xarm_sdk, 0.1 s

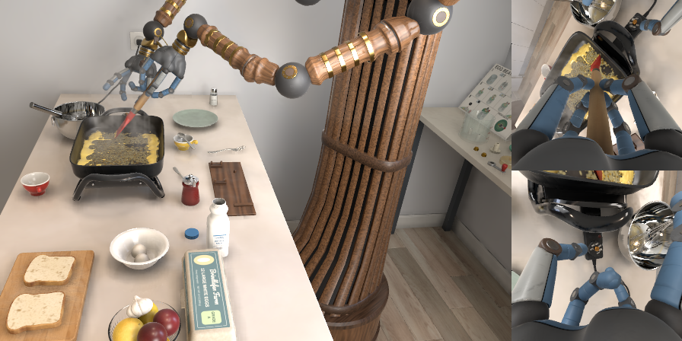R 577 -683 138, 46 10 -88, 20 -98 0, 55, tips 0 -37 179, 141 0 160, 0 38 178, 26 0 113. L 616 -475 247, 47 -32 -82, -61 -79 -5, 20, tips 0 20 178, 20 1 179, 0 -19 178, -19 0 178. Base. Camera 1450 920 844, -62 -61 -49, -73 68 8
right.set_servo_cartesian([577.1, -682.5, 138.0, -179.7, -27.9, 11.5])
right.set_gripper_position(240)
right.move_thumb(0.0, -37.2, 178.6)
right.move_index(140.6, -0.4, 160.2)
right.move_middle(0.4, 37.7, 178.5)
right.move_ring(25.8, 0.1, 113.4)
left.set_servo_cartesian([615.6, -474.9, 247.1, -176.7, -34.5, -39.7])
left.set_gripper_position(88)
left.move_thumb(0.0, 20.5, 177.9)
left.move_index(20.5, 0.9, 179.0)
left.move_middle(0.4, -19.3, 178.0)
left.move_ring(-19.3, 0.1, 177.7)
base.move(0.0, 0.0, 0.0)

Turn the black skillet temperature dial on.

right.set_servo_cartesian([576.6, -682.3, 138.5, -179.8, -27.9, 11.6])
right.move_index(140.1, -0.4, 160.6)
right.move_middle(0.4, 37.9, 178.4)
right.move_ring(25.9, 0.1, 112.9)
left.set_servo_cartesian([585.0, -454.8, 261.3, -177.5, -27.1, -39.2])
left.set_gripper_position(23)
left.move_thumb(-2.0, 2.5, 167.0)
left.move_index(-8.2, 0.7, 161.2)
left.move_middle(-0.3, 7.3, 161.3)
left.move_ring(9.8, 0.2, 158.7)
base.move(-0.2, 0.2, 0.0)
